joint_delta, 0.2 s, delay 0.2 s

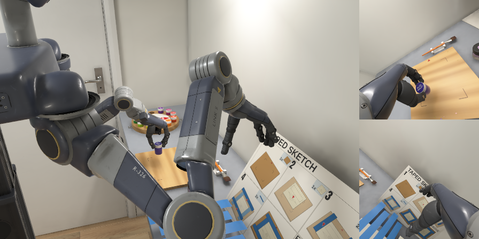R joints 58 75 -55 112 61 -100 38, 474 -257 304, 0 0 -100, 100 -1 0, 96, tips 15 -12 123, 21 106 124, 4 106 125, -13 107 122, -28 104 102. L joints 73 20 -88 126 5 -91 27, 412 180 107, 0 0 -100, -100 -6 0, 23, tips 14 -26 124, 24 -63 126, 6 -64 125, -10 -42 56, -22 -42 51. Torso joints 613. Base. Camera 47 -776 673, 39 82 -41, 90 -44 -2

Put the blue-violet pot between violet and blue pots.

R501498498501498501500500 L531573620433591527477485t502485496i498509497m500506498r500500501l500500500 T501 B500500500
